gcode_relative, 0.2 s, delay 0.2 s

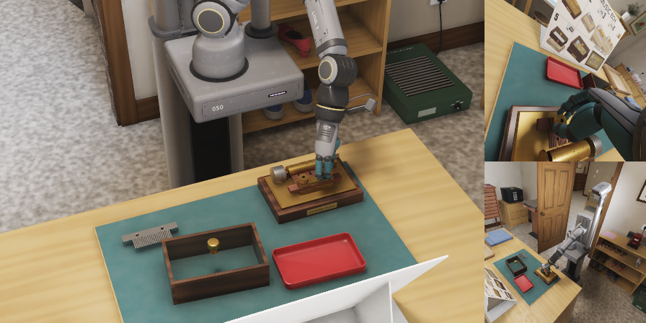R 520 95 92, -9 9 -99, 73 -67 -13, 15, tips 14 26 104, 20 53 105, 5 54 104. Base. Camera 1693 -472 1221, -73 23 -65, 33 94 -3

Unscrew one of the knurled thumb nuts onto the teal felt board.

G91 G1 X-1.1 Y-1.2 Z-1.1 A0.0 B0.4 C6.2 S0.0
M100 (thumb) -0.4 -2.1 1.0
M100 (index) 0.1 1.0 0.5
M100 (middle) 0.5 1.1 0.3
